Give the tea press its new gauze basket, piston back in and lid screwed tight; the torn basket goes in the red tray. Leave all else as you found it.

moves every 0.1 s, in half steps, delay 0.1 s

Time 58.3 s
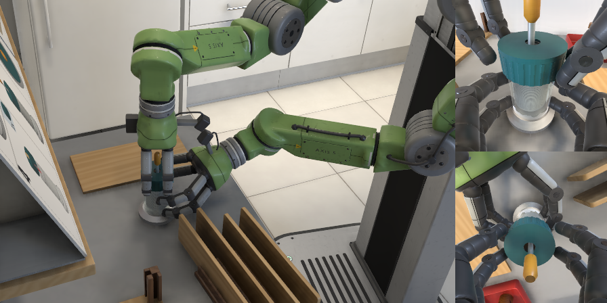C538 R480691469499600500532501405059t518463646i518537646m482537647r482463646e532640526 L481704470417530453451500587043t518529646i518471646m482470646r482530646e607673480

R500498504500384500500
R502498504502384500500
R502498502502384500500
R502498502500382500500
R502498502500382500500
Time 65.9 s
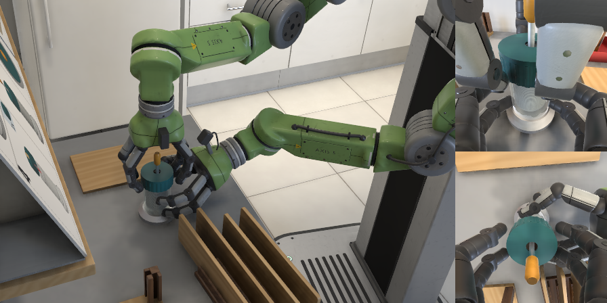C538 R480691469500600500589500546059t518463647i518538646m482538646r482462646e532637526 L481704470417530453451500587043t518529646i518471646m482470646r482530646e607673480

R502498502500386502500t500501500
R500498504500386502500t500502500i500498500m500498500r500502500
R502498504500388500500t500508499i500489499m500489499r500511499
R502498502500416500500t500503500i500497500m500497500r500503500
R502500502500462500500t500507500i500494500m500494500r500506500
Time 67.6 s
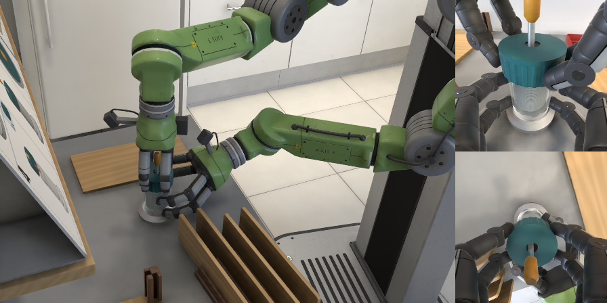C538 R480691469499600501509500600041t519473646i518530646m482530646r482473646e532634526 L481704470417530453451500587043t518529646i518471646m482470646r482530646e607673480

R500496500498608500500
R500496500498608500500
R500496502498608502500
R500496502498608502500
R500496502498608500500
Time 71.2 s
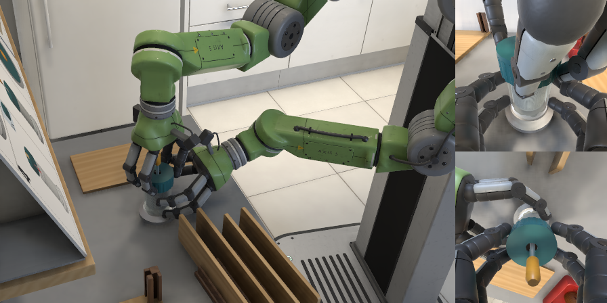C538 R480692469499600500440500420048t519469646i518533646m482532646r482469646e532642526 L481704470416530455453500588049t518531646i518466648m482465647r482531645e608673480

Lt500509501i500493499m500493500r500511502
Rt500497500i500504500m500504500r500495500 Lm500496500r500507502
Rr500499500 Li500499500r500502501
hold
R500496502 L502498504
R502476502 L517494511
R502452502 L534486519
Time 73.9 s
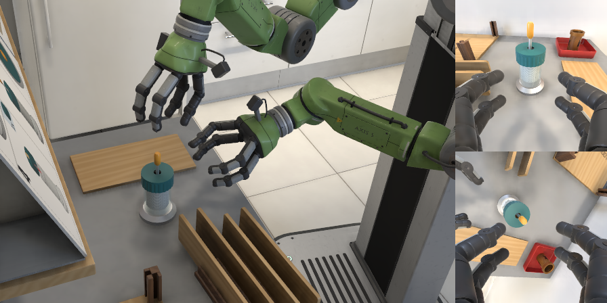C538 R483660472474593473445462425061t519462646i518539646m482539646r482462646e539650534 L503692482416530455453500588066t518541647i518458647m482458647r482541647e621668470

done
